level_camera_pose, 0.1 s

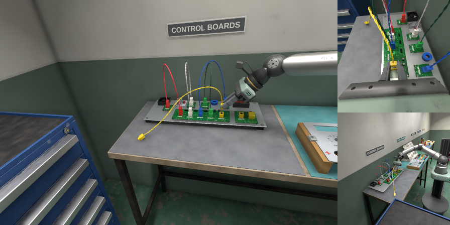R 201 352 646, -69 70 18, 25 0 97, 17. Base. Camera 438, -5 49 87, 100 10 0
R550588412431570518525500597017 B500500500

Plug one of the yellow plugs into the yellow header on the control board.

R550591411431570517525501597000
